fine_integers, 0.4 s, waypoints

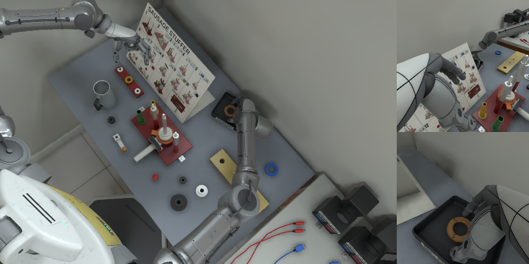R 785 -42 21, -20 41 -89, 91 42 -1, 46, tips 12 7 134, 16 91 135, 7 47 79, -11 43 70. L 576 297 297, -29 -41 -87, -81 58 0, 79, tips 11 -3 134, 26 -99 136, 7 -99 135, -11 -43 71. Base. Camera 236 -211 1340, 27 15 -95, 65 -76 7
78497,-4219,2130,-14627,-22921,-3452,4552,1152,742,13384,1641,9123,13544,706,4705,7906,-1072,4319,7038,57560,29654,29707,12159,-23611,3277,7921,1080,-316,13411,2587,-9858,13555,677,-9857,13528,-1090,-4349,7102,0,0,0

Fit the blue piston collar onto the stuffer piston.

78519,-4231,2323,-14635,-22973,-3509,4150,1252,1138,13384,1640,9053,13544,707,4676,7961,-1072,4320,7145,57558,29640,29723,12158,-23612,3277,7903,1045,-334,13410,2593,-9864,13552,713,-9838,13528,-1092,-4349,7112,22,-2,-2
